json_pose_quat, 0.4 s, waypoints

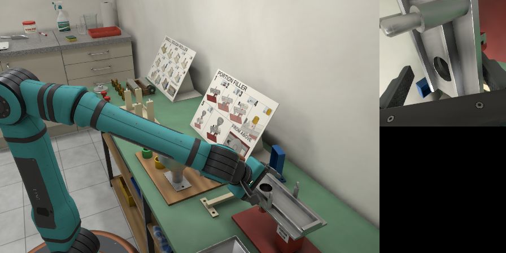R 687 -44 138, 69 30 -66, -61 -26 -75, 90. Camera 431 -729 755, 4 86 -50, 100 -5 -1
{"arm": {"position": [0.687, -0.044, 0.138], "rotation": [0.346, -0.762, 0.499, -0.224], "gripper": 0.090}}

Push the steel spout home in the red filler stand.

{"arm": {"position": [0.667, -0.052, 0.147], "rotation": [0.347, -0.762, 0.498, -0.224]}}
